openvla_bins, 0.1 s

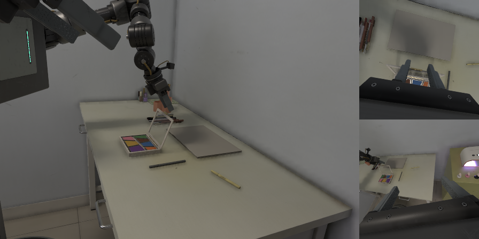R -123 -112 346, 58 40 71, 67 27 -69, 110. L -46 -53 1035, 38 81 45, 39 30 -87, 44. Camera 420, 6 -95 -30

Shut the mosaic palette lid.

128 128 128 128 128 128 255 128 128 128 128 128 128 101
